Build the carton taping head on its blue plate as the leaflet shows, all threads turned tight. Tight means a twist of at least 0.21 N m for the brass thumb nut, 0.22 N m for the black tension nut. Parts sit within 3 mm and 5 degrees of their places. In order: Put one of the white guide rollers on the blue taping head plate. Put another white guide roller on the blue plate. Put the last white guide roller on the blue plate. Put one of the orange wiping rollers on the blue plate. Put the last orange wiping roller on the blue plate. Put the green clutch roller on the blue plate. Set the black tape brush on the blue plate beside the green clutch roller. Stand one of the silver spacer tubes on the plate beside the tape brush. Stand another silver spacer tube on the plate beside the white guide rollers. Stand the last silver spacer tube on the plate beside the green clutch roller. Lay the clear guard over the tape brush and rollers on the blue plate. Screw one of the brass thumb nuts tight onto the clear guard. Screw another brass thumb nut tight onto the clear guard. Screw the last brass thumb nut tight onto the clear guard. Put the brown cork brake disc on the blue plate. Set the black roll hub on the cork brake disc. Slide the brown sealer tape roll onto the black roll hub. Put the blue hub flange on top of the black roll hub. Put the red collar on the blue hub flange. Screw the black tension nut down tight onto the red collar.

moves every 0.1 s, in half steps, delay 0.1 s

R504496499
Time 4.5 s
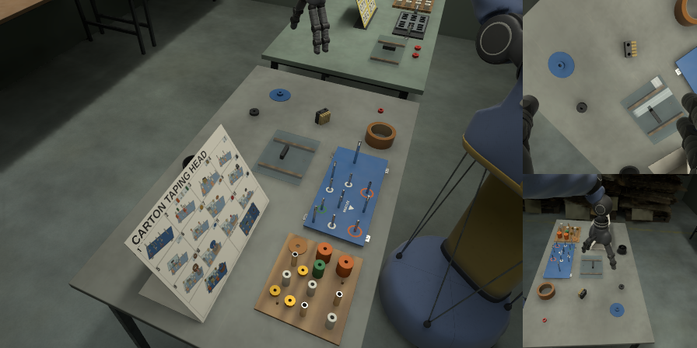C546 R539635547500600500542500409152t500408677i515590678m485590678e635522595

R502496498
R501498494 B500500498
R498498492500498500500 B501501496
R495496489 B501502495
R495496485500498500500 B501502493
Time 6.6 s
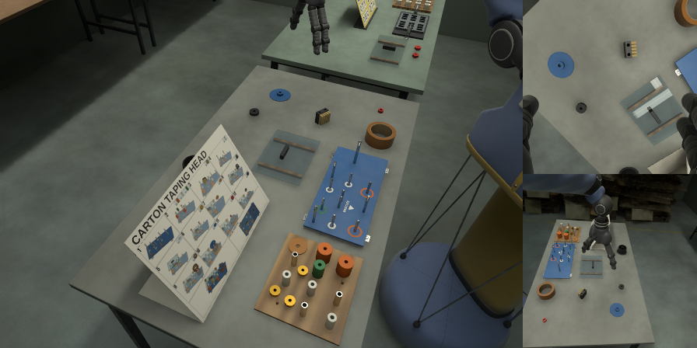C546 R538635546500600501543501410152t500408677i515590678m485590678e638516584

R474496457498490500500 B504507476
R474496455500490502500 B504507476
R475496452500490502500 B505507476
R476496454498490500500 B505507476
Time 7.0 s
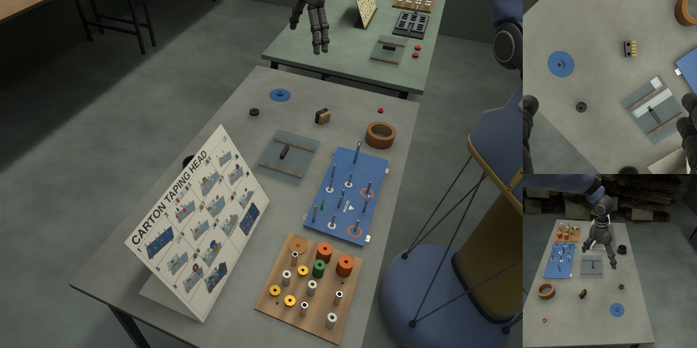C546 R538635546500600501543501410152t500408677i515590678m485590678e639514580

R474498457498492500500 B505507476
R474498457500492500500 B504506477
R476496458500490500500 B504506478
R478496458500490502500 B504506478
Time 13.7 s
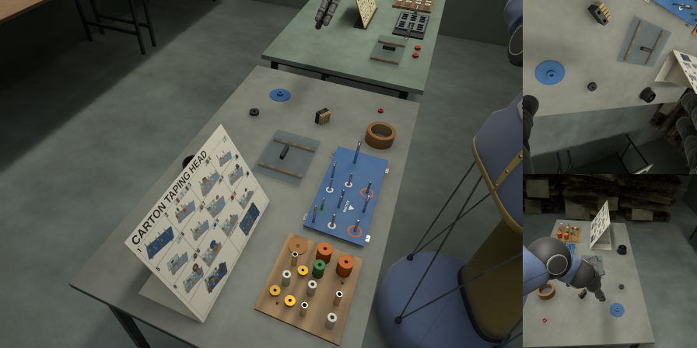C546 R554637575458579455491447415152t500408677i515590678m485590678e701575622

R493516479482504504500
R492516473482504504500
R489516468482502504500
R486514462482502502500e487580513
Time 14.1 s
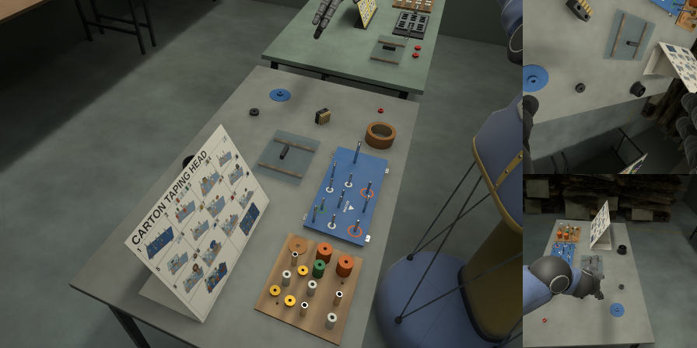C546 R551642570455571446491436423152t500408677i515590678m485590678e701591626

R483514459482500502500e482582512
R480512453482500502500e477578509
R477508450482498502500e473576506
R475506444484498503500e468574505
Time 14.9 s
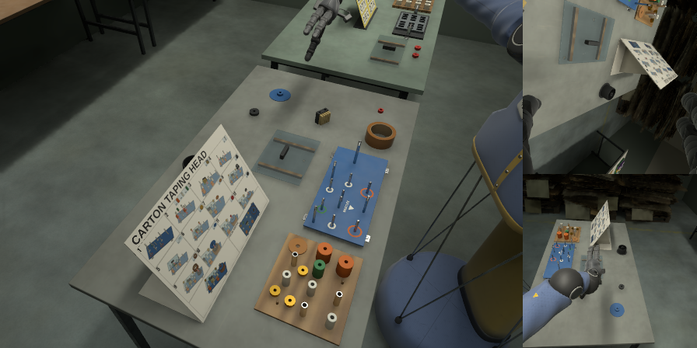C546 R541646546456554429494419442152t500408677i515590678m485590678e685625627

R476496426486492501500e449554491
R477494423488492501500e446546489
R478492419488490501500e444542488
R480490416488488501500e442536486
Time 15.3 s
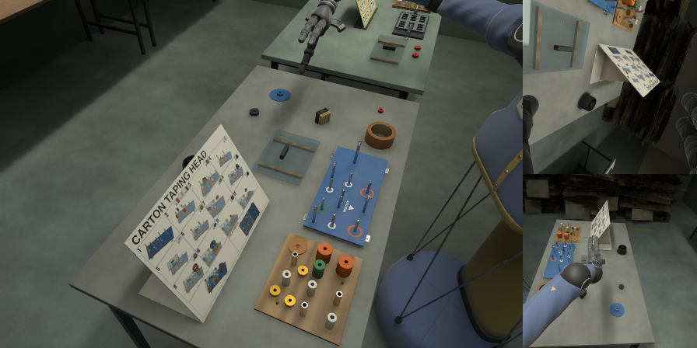C546 R536645529461547421498413450152t500408677i515590678m485590678e672636625

R482488416490488500500e437534483
R484486416492488500500e437530481
R485486413492488500500e438524481
R489484410494486501500e436518479
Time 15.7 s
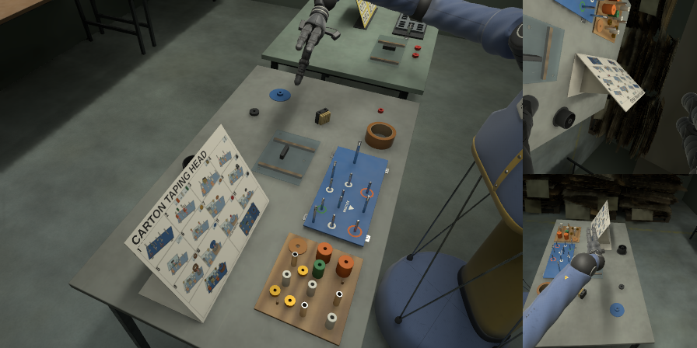C546 R531643510469541414502410456152t500408677i515590678m485590678e657643620

R492484410496486501500e434514478
R492482408496486501500e429510475
R494480409496486501500e431506474
R498480408498484500500e430500472
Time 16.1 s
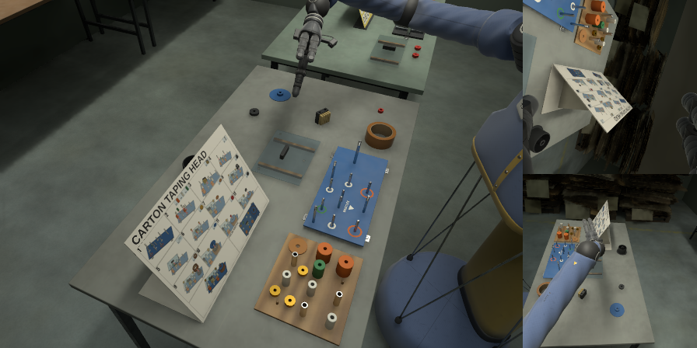C546 R530640490478539410507409459152t500408677i515590678m485590678e641645615

R502478407500484500500e430496470
R504478405500484500500e430492468
R508478406500484500500e432486468
R511476408502484502500e433484466
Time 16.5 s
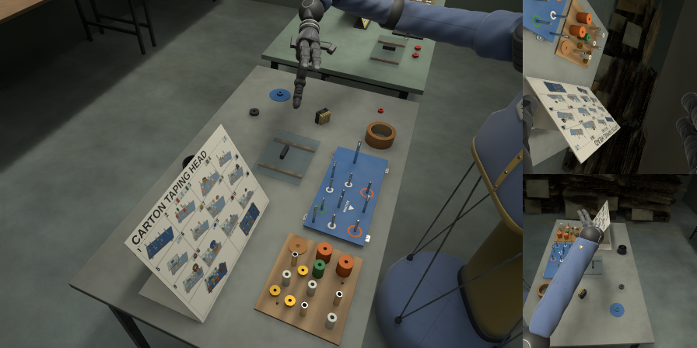C546 R530636470490539408512409460152t500408677i515590678m485590678e624643607

R513476409504484501500e433478464
R515480409504484501500e435474463
R517480410504486501500e437470463
R522480411506486501500e440468462
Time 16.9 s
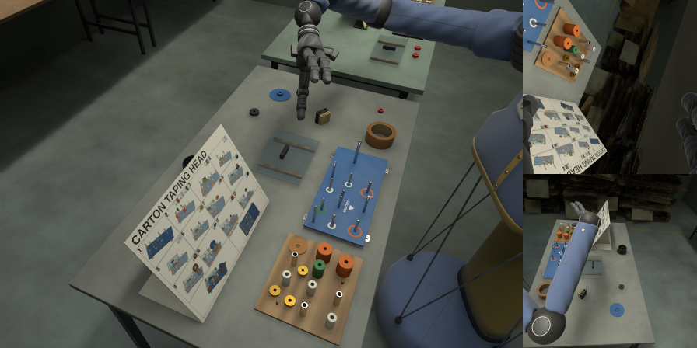C546 R533632450500542409517410459152t500408677i515590678m485590678e609637598

R524482415509484502500e440458460
R525484417509484502500e442458458
R526484421509486502500e446454459
R528488424509486502500e448454458
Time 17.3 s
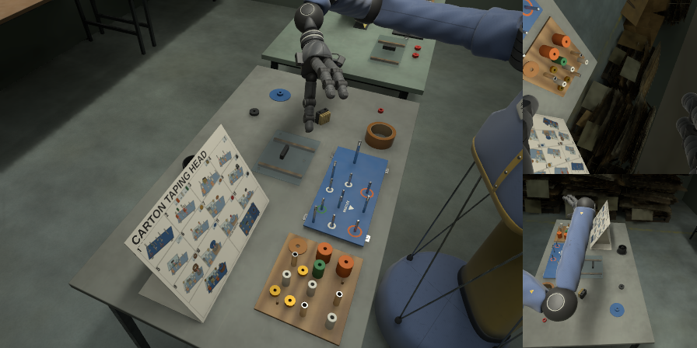C546 R538629432510547412523413456152t500408677i515590678m485590678e595627588

R531490426511486502500e451450455
R531492428513488503500e455448453
R532494432513488503500e456442456
R533496435513488503500e460442458
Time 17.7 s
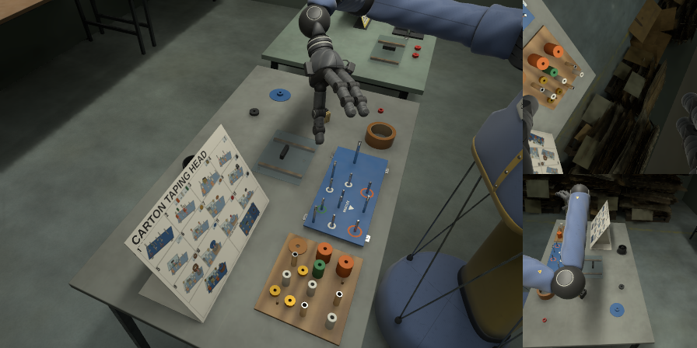C546 R545628417518555418529418451152t500408677i515590678m485590678e584615578

R532498440513488503500e463444455
R533500444513490503500e469442453
R532502448513490505500e474438455
R532504450515490505500e473438453
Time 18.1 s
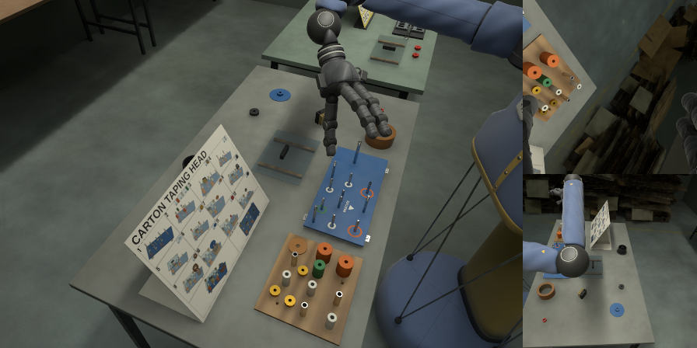C546 R552628405522563426536424446152t500408677i515590678m485590678e577601567

R531506452515492505500e477438450
R529506457515492505500e480442453
R529508463515492505500e483442452
R527510465515492505500e486442454
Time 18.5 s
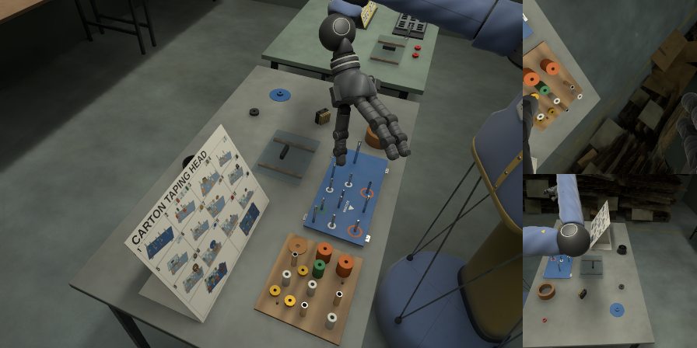C546 R558631396525572435542432440152t500408677i515590678m485590678e572588555

R526512468515494505500e490440453
R522512471516494507500e492440453
R521512475516494507500e496440454
R520514479516496507500e498442453
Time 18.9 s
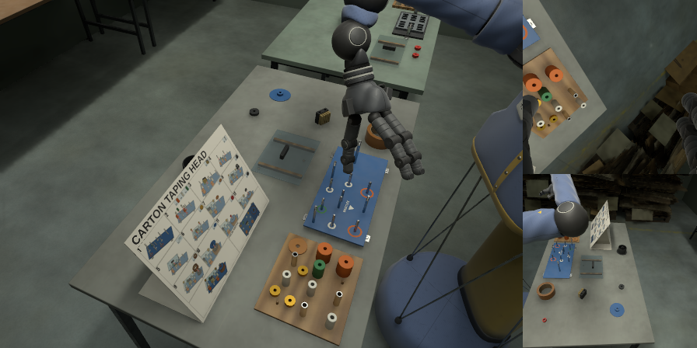C546 R563634391524580445548441435152t500408677i515590678m485590678e570574544

R519514482516496507500e500444455
R517514484515496505500e502442454
R515514486515496505500e504444454
R512514489516498507500e505450456
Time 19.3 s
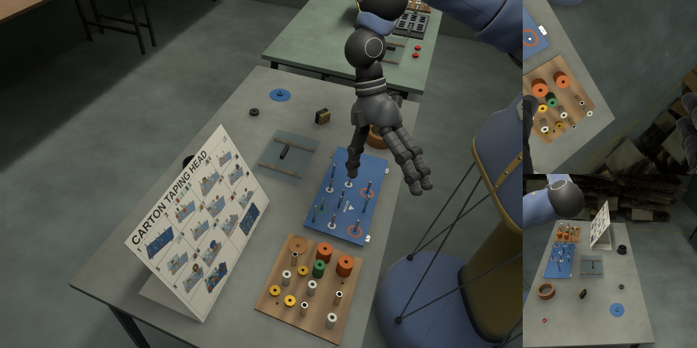C546 R566638388522587456552451430152t500408677i515590678m485590678e570561534

R510514492516498507500e505454456
R510512492514498507500e509452455
R509512494514498507500e510454461
R508514498514498507500e511456459
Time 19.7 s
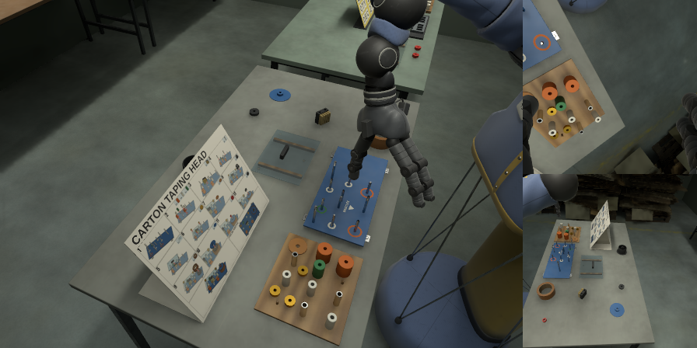C546 R567641387518592466555462426152t500408677i515590678m485590678e572551525

R504512499514500507500e512458463
R504510499513500505500e512460463
R502508502513500505500e512462463
R502510502512500508500e513464464
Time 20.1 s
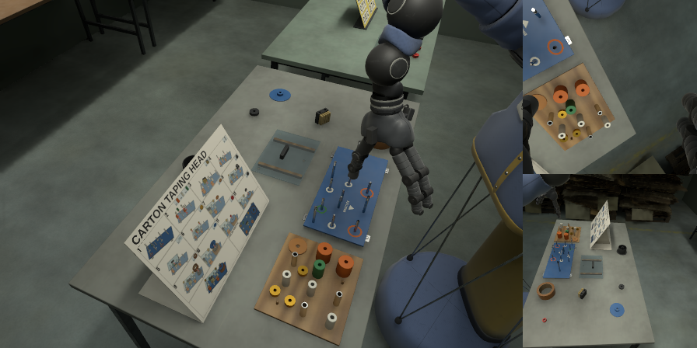C546 R568644388515596475557471423152t500408677i515590678m485590678e575541516

R500508502512500508500e513466466
R501508504511500506500e513470466
R499506504511500506500e514472468
R499506506511500506500e514474470
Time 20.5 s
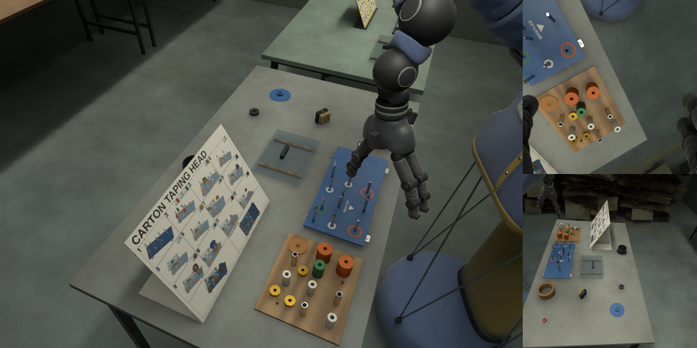C546 R567647389510598483558481421152t500408677i515590678m485590678e578534509

R499504504510500506500e514474472
R499504504509500504500
R499504504509502504500e513478475
R497504505507502505500
